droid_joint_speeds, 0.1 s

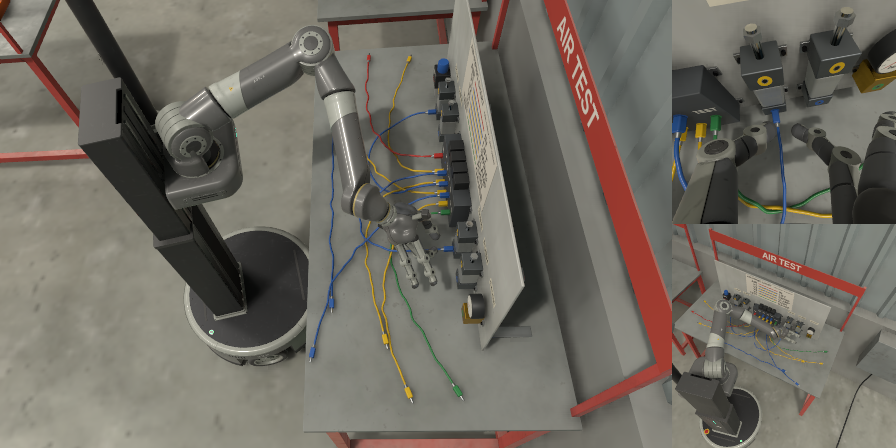R joints -18 74 -67 115 116 69 -20, 639 -331 122, 66 -23 -72, -42 -90 -9, 19, tips 0 -22 175, 30 121 160, 0 20 178, -30 125 156. Torso joints 871. Base. Camera 343 -923 1368, 3 50 -87, 97 -21 -8

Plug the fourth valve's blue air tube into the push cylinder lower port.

[-0.01, -0.22, -0.03, 0.23, -0.10, -0.11, 0.50, 0.87, 0.000, 0.000, 0.000, 0.000, 0.018, -0.006, 0.000, 0.000, 0.000, 0.000, 0.000, 0.000, 0.002, 0.000, 0.000, 0.00]
